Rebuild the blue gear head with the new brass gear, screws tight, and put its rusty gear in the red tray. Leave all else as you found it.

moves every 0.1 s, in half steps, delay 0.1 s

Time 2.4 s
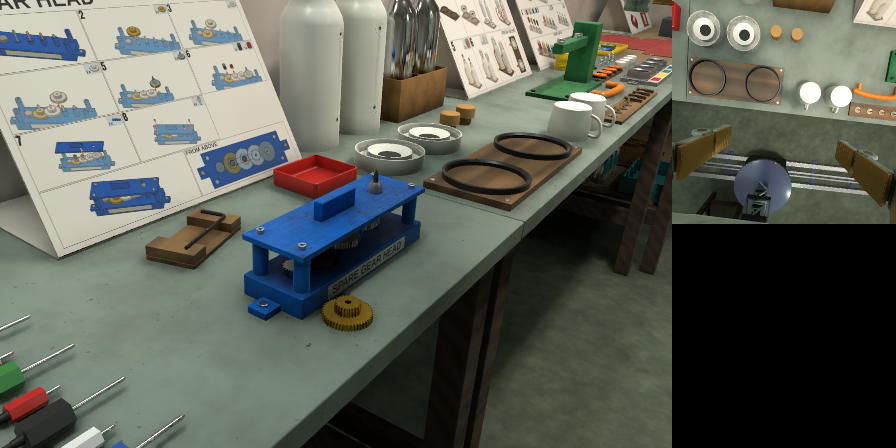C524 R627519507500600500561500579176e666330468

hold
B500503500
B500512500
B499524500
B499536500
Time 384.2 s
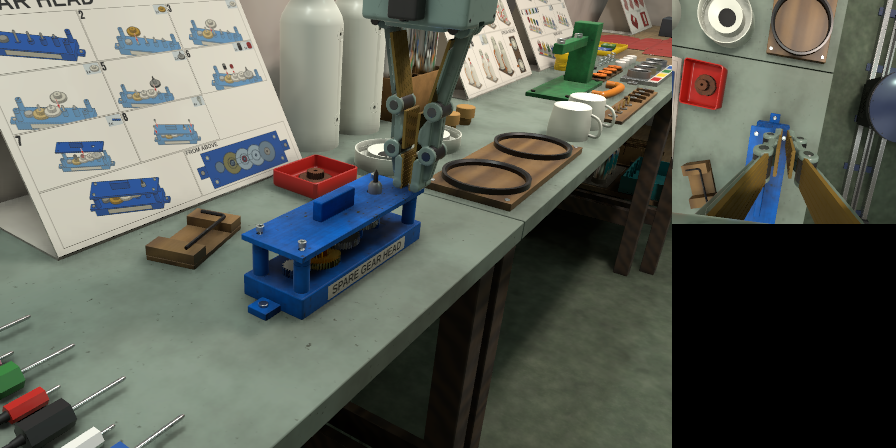C524 R525558418500600500572500431008e575369396

R500500500500582500500
R500500500500580500500
R500500500500580500500
R500500500500580500507
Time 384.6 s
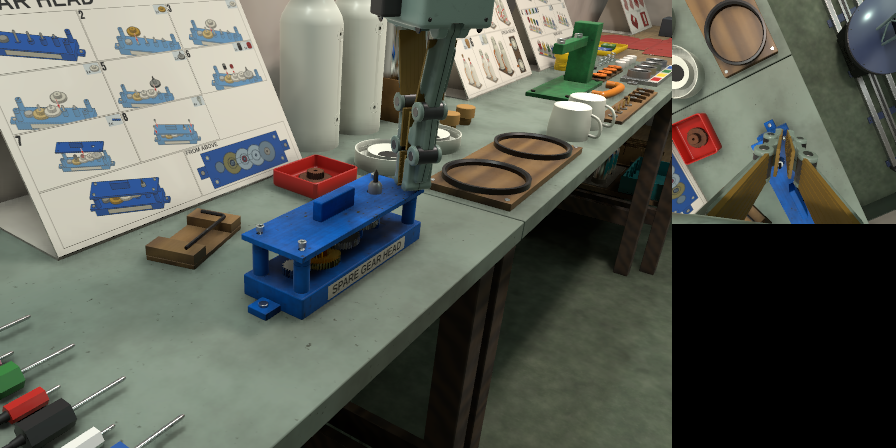C524 R525558418500600500519500402007e575369396

R500500500500560500500
R500500500500526500500
hold
hold
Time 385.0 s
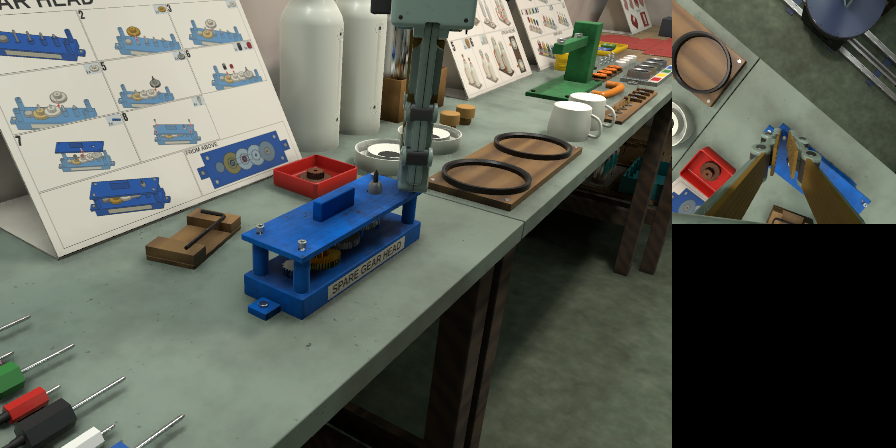C524 R525558418500600500492500400014e575369396

hold
R500500500500500500500
hold
R500494500500488500500
R500486500500470500500
R500476500500452500500
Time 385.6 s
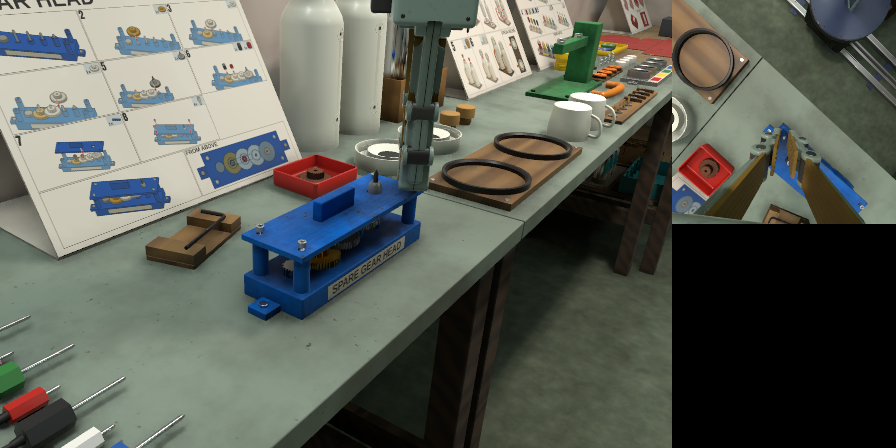C524 R525557418500600500503500400014e576368395

R500470500500434500500
R499468498500426500500
R498468497500426500500
R493478490500424500500
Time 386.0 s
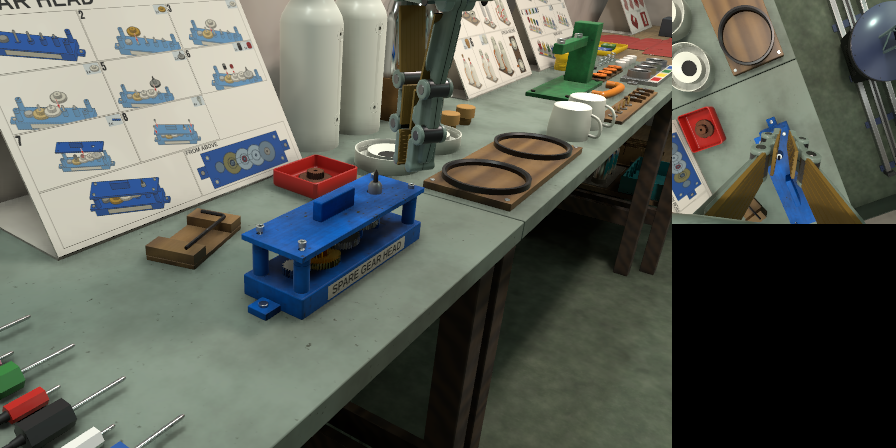C524 R525550418499600500552501415014e578363394

R488490482499422498500
R481500476499424498500
R479502473500422500500
R481500472500420500500
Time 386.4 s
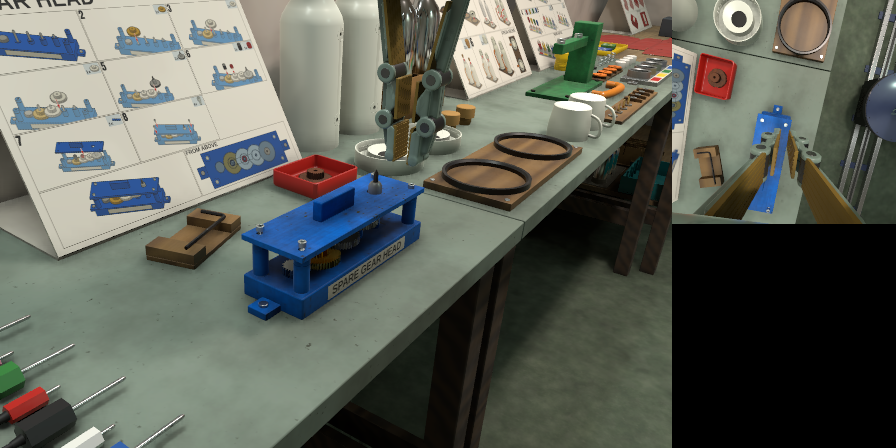C524 R521549413500600500591500459014e577363390

R481500472500420500500
R481500472500422500500
R481500472500422500500
R480500475500422500500
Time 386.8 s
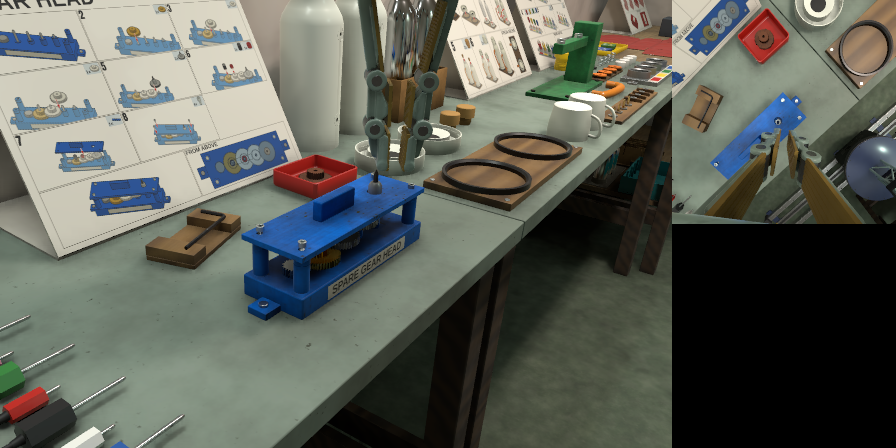C524 R517549407500600500598500518014e574363385

R480500475498420501500
R479500473498420501500
R479500473500420500500
R481500472500422500500
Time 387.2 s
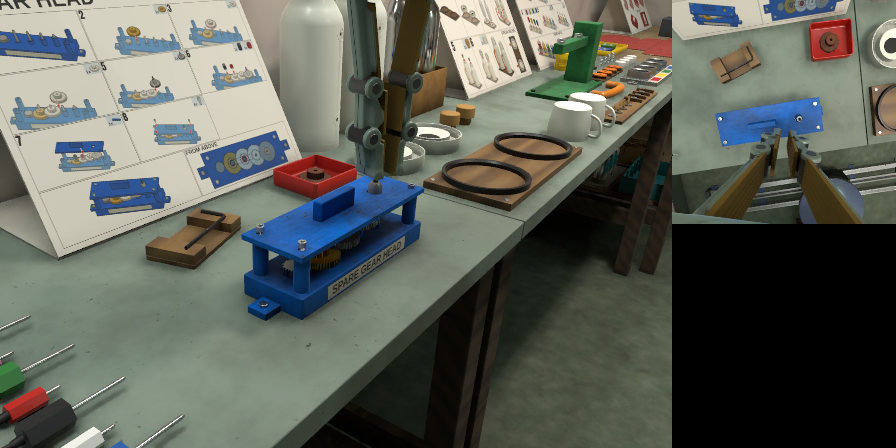C524 R513549402500600500571500571014e572365381

R481500472498422501500
R479500473498420501500
R479500473500420500500
R480500475501420502500
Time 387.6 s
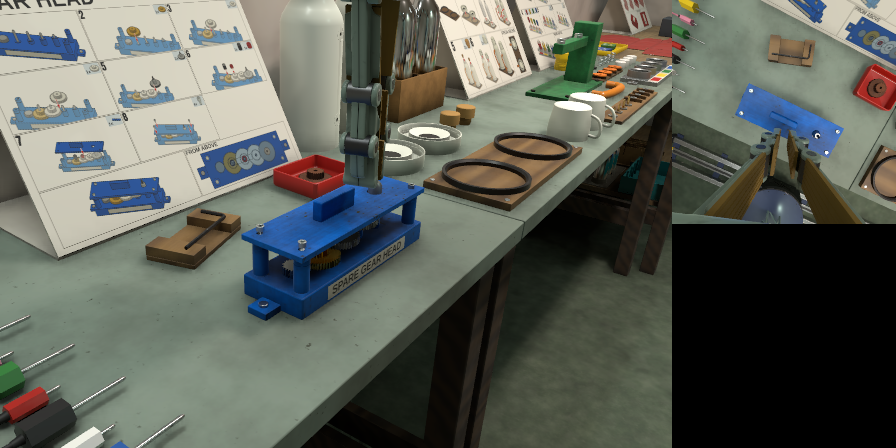C524 R508549396501600500518500598014e570366377

R482500474498420501500
R481500472498422501500
R481500472500422500500
R481500472500420500500
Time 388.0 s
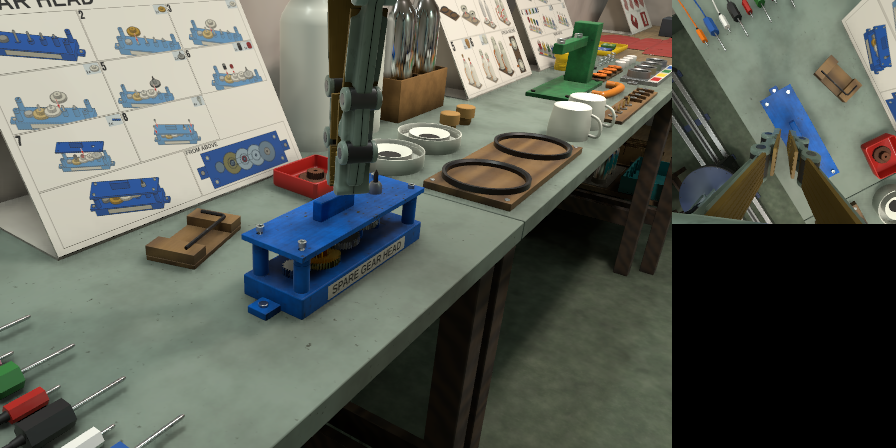C524 R504549390500600500459500591014e568367373

R479500473498420501500
R479500473498422501500
R482500474498420501500
R481500472500420500500
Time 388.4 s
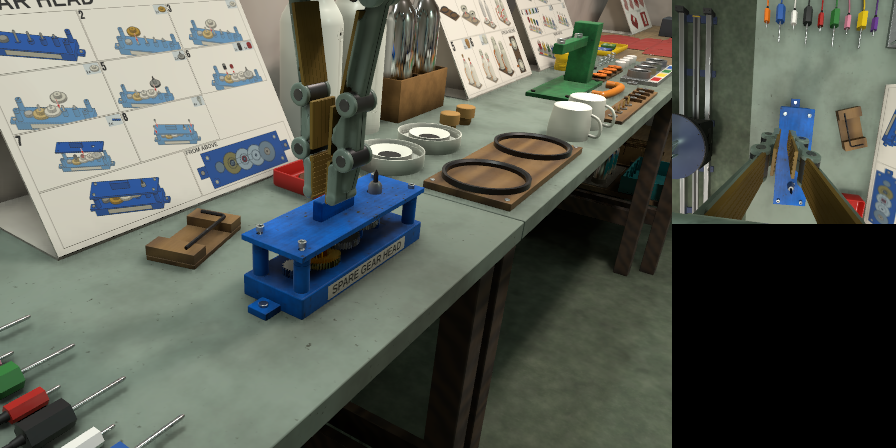C524 R500549384500600500414500552014e566368369

R479500473501422502500
R479500473499422503500
R481502476498422501500
R486508483500426500500
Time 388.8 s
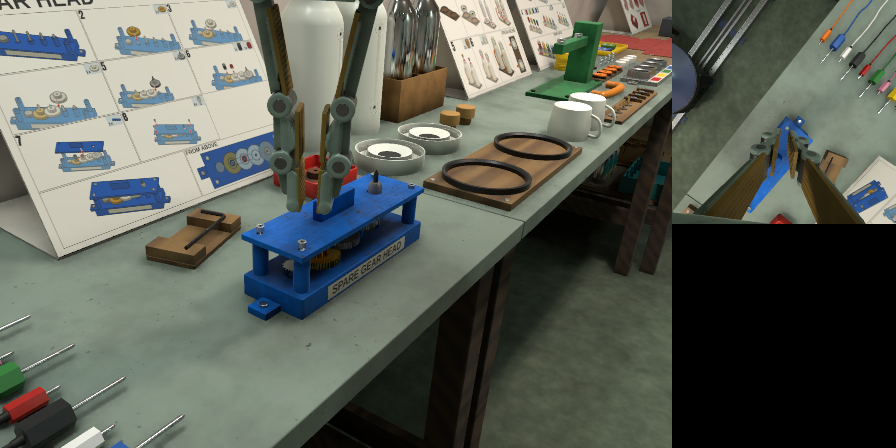C524 R495549379500600500400500495014e565370365

R493516490500434500500
R501522497498440501500
R500524500498442501500
R500522500498442501500
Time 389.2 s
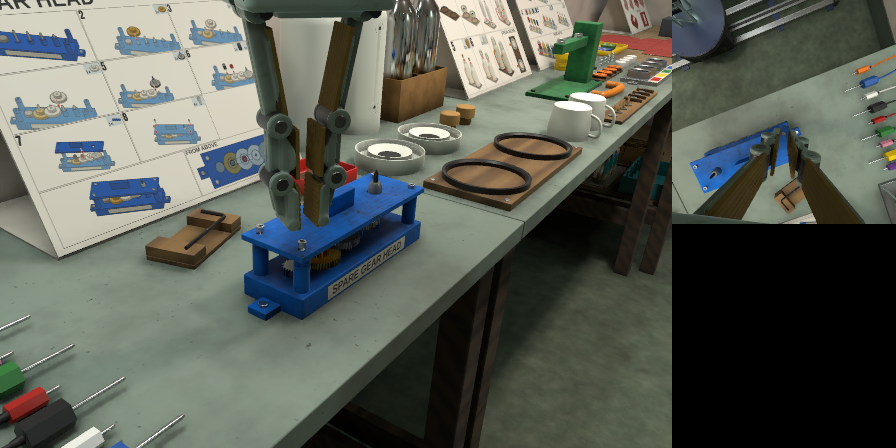C524 R495553378500600500414500449014e563373364

R500520500500446500500
R500516500501456502500
R500512500501468502500
R502506499500478500500
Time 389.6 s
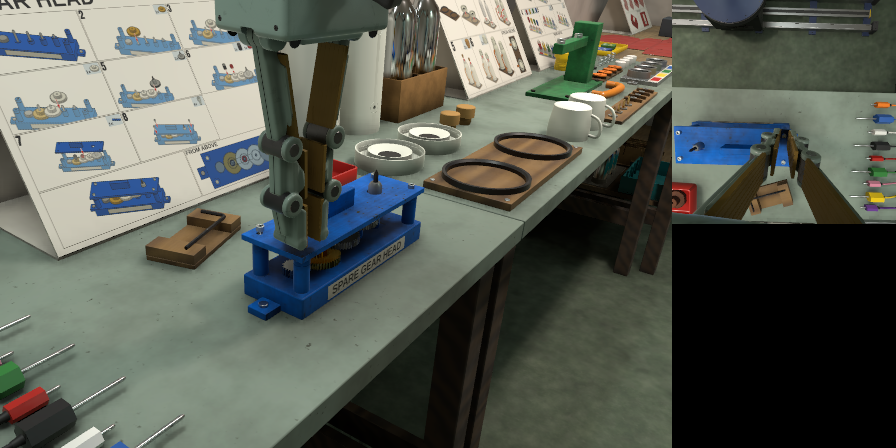C524 R494557377500600500436500423014e561376364

R500504500500482500500
R500506500500482500500
R500506500500484500493
R500504500498490501500
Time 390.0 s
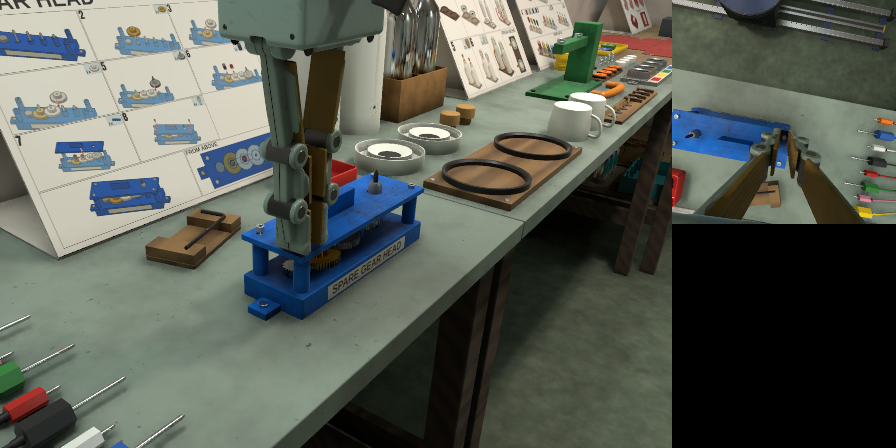C524 R495558377500600500447500415014e561376364

R500500500
R500498500500498500500
hold
hold
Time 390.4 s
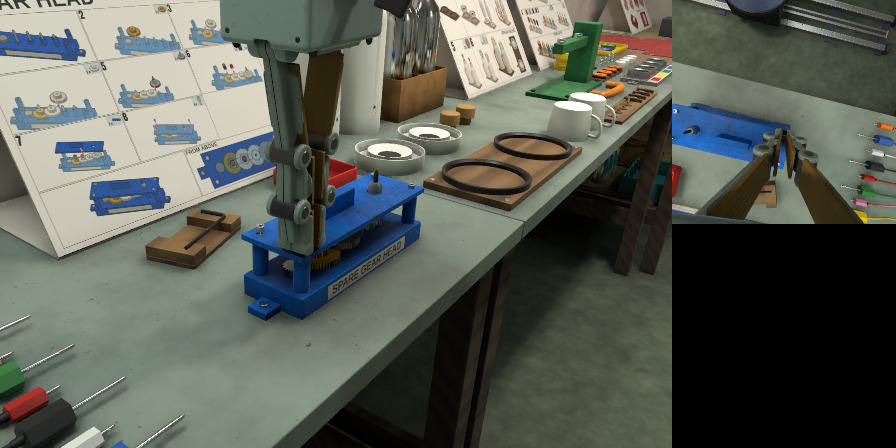C524 R494558377500600500449500414008e561376365

R500500500500502500497
hold
R500498500500500500500
hold
hold
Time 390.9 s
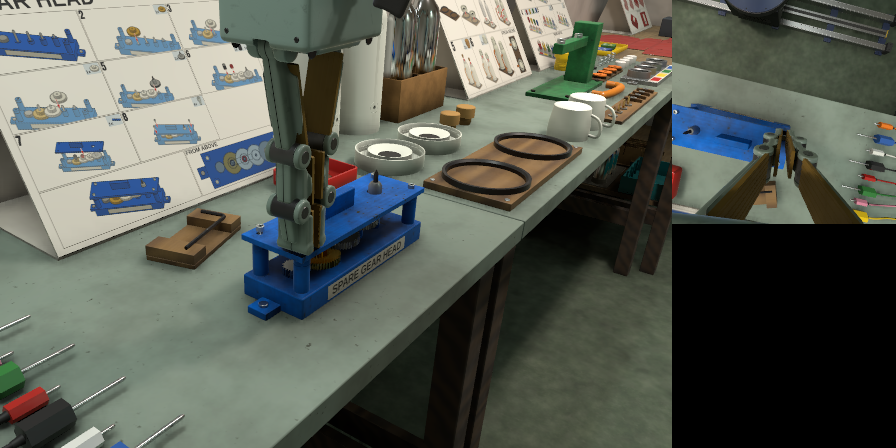C524 R494558377500600500449500414007e561376365

R500500500
R500502500500506500500
R500502500500534500500
R500502500500564500500
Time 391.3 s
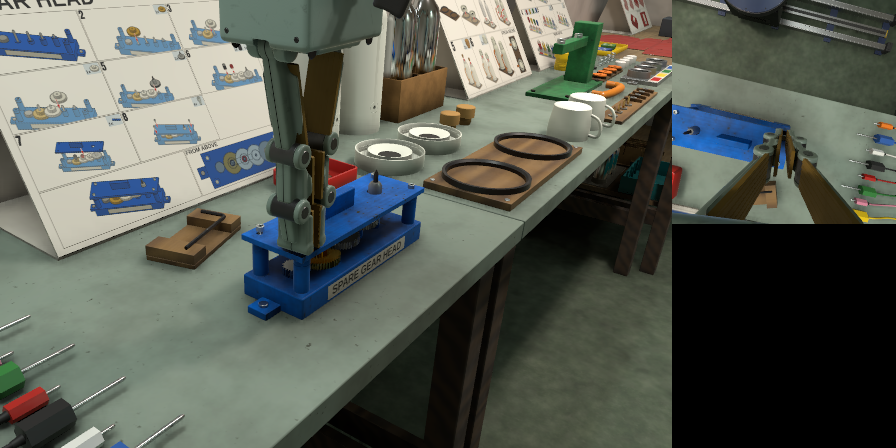C524 R494558377500600500445500417007e561377365

R500502500500578500500
R500502500500582500500
R500502500500582500500
R500502500500582500500
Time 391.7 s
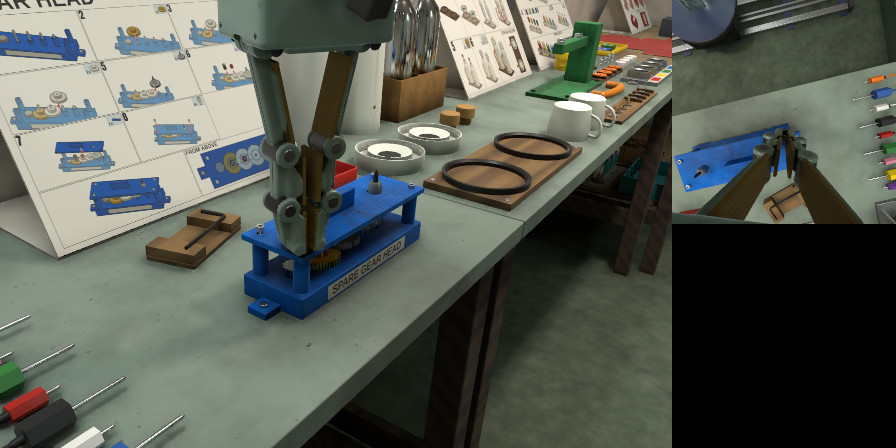C524 R495558377500600500408500461007e561376365

R500502500500580500500
R500502500500580500500
R498502501500580500500
R498502501500582500500
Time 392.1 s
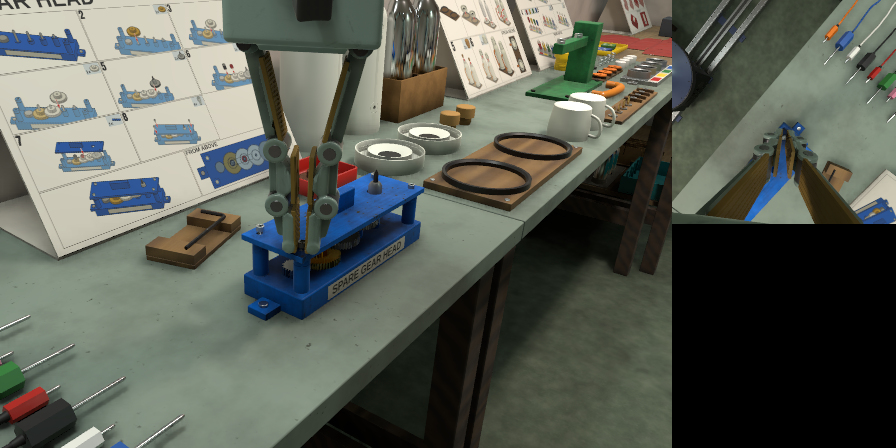C524 R495558377500600500402500521007e561376365

R498502501500580500500
R497502499500580500500
R497502499500582500500
R498502501500582500500
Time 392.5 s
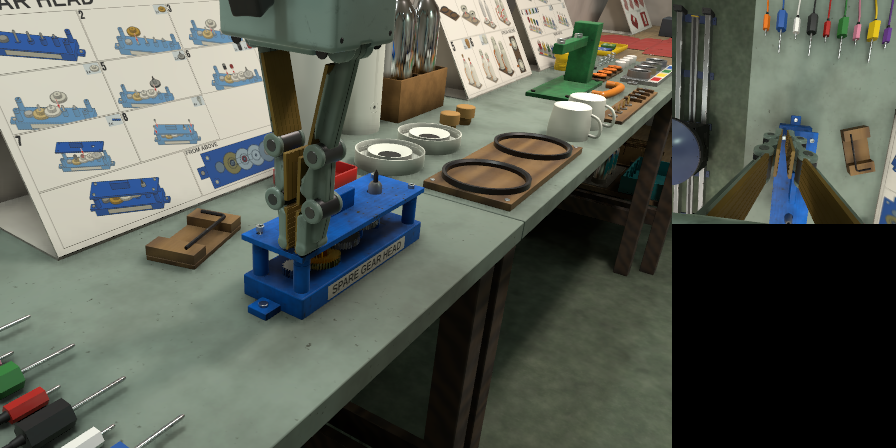C524 R495558377500600500432500574007e561377365

R498502501501580502500
R498500501501580502500
R497500499500580500500
R497500502500580500500
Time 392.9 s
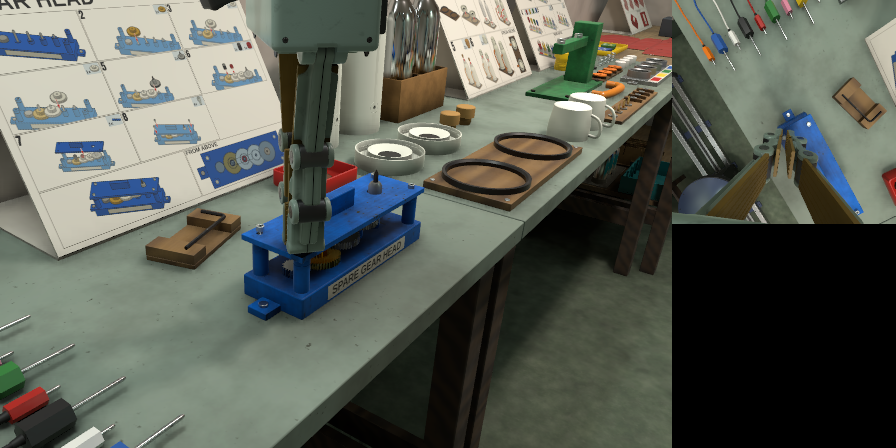C524 R495558377500600500487500599007e561376364

R497500502500580500500
R497500502499582503500
R497500502499582503500
R497500502500580500500
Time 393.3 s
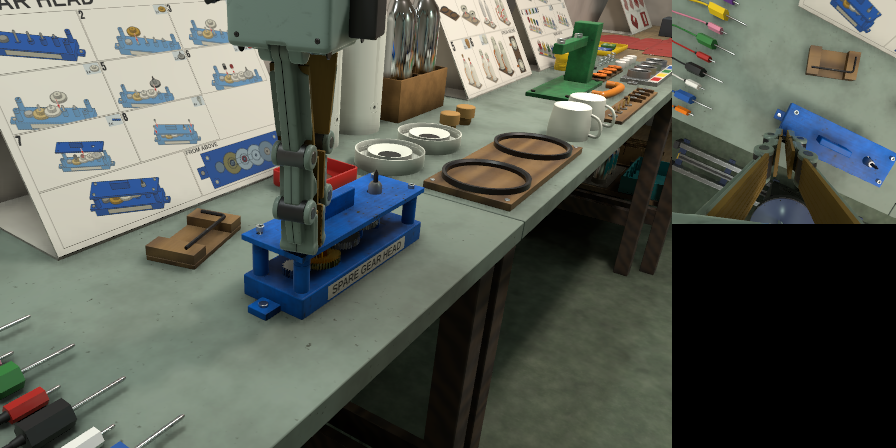C524 R495558377500600500547500588007e561376365

R497500502500580500500
R497500502501580502500
R497500502501582502500
R497500502500580500500
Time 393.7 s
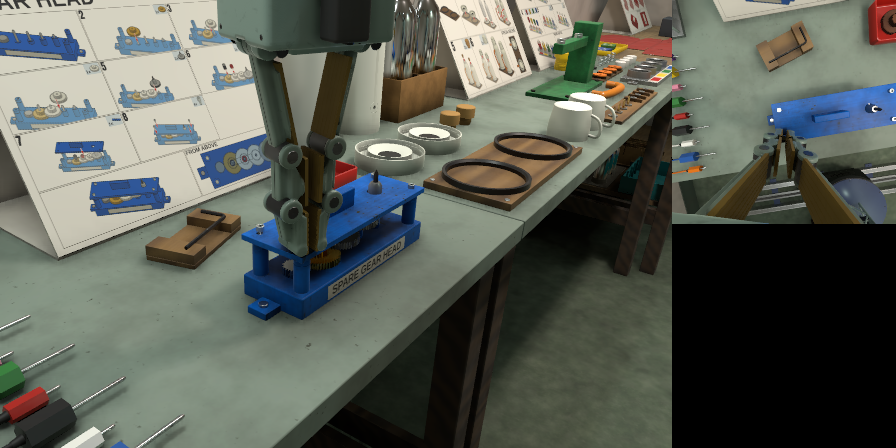C524 R495558377500600500589500545007e561376364

R498500504500580500500
R499500503501582502500
R499500503501580502500
R499500503500580500500
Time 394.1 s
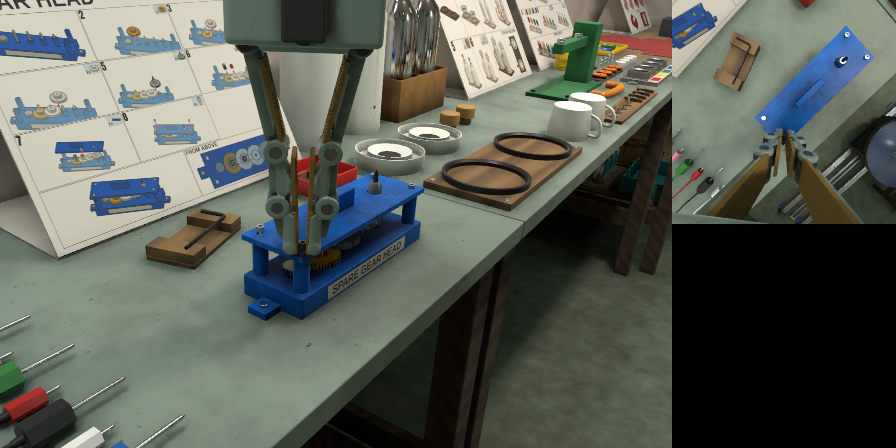C524 R495558377500600500599500486007e561376364

R499500503500582500500
R499500503500580500500
R499500503500580500500
R499500503500580500500
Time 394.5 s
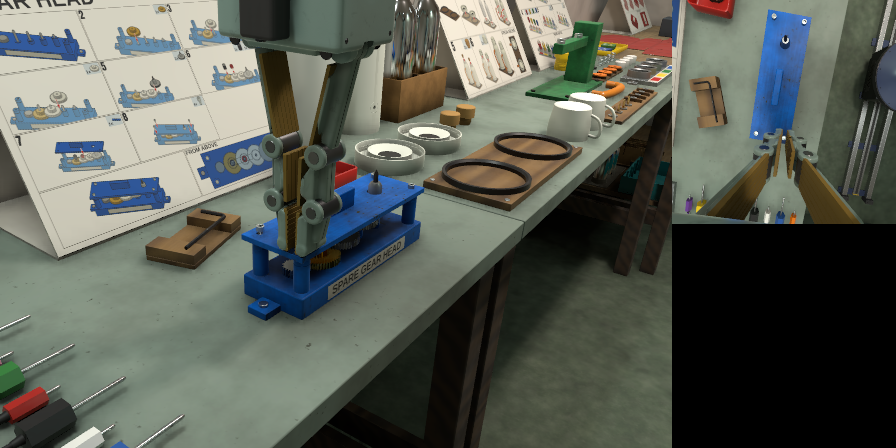C524 R495558377500600499573500431007e561377365

R499500503503582501500
R499500503502580499507
R499500503500558500500
R499500503500526500500
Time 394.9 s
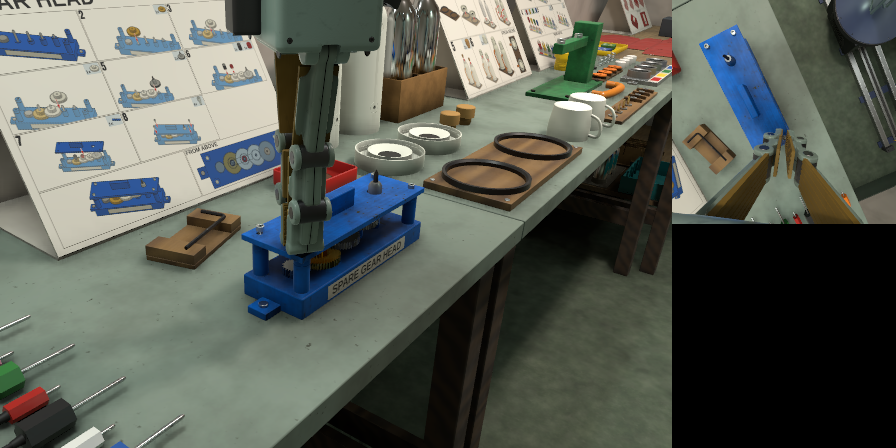C524 R494558377500600500522500402007e561377365

hold
R500502500500500500500
hold
hold
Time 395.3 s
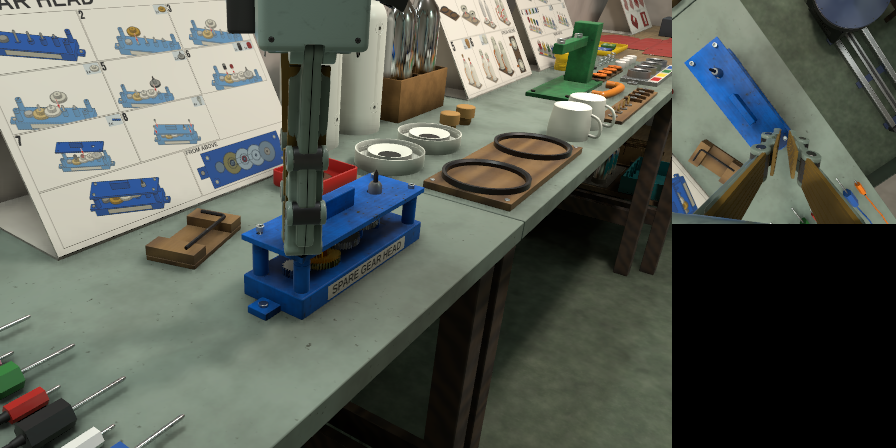C524 R495558378500600500516500401014e561377365

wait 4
R499502498
hold
hold
hold
